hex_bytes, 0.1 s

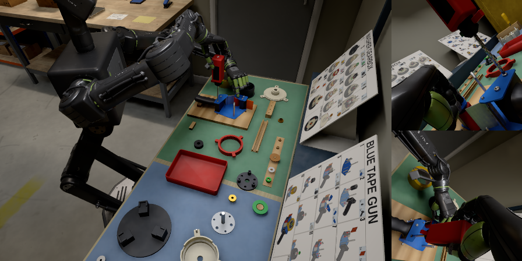R 45 536 927, 23 96 -17, 60 0 80, 36, tips 11 18 124, 22 67 124, 4 71 124, -12 73 121, -27 86 110. L 144 719 945, 18 76 -63, -20 65 73, 0, tips 21 -44 80, 17 -47 124, 6 -43 75, -10 -40 66, -22 -39 60. Base. Camera 799, -5 70 71, 100 7 0

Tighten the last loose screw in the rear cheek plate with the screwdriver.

7F28017E87FF7FE7DDC89800800800800800800800800800800800800800800800800800800800800800FFF800800800800800800800800800800800800800800800800800800
